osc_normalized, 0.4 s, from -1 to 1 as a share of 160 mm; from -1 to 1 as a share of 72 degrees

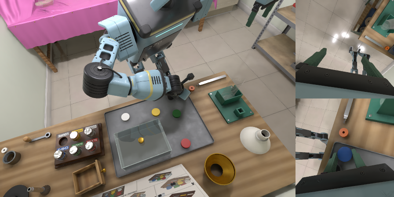R 410 -80 38, -11 47 -87, 98 22 0, 44. L 395 366 281, 0 0 -100, 0 -100 0, 110. Base. Camera 733 -456 769, -47 24 -85, 55 83 -8

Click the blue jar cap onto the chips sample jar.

[-0.026, -0.284, 0.344, -0.004, 0.003, -0.008, 0.44, 0.000, 0.000, 0.000, 0.000, 0.000, 0.000, -1.00, 0.000, 0.000, 0.000]
